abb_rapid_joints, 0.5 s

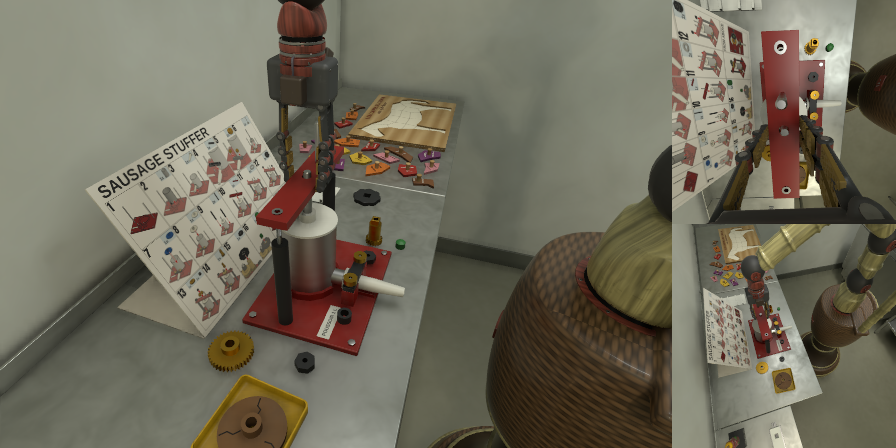R joints -17 3 29 91 0 57 -89, 546 163 251, 0 0 -100, -96 -28 0, 47. Torso joints 261. Camera 185 618 560, 45 -68 -58, -83 -56 2
MoveAbsJ [-17.4,3.5,28.6,91.1,0.2,56.7,-89.2], vmax, fine, tool0;
g_MoveTo 47.4;
Set_torso [261.0];

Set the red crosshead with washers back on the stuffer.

MoveAbsJ [-17.3,4.0,29.3,91.4,0.2,55.3,-89.3], vmax, fine, tool0;
g_MoveTo 36.4;
